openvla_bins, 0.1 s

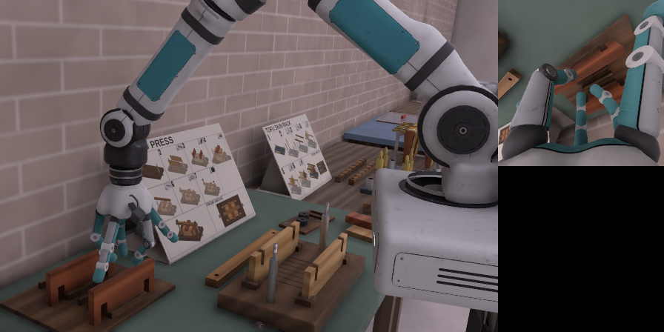R -236 171 1005, -6 96 27, -87 -18 46, 33, tips 0 -24 146, 108 -35 133, 15 20 146, -14 20 146, -106 -34 136. Base. Camera 563, 7 -96 -26

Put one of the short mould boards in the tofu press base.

128 129 128 128 128 128 53 128 128 128 128 128 128 128 128 128 128 128 128 128 128 128 128 128 128
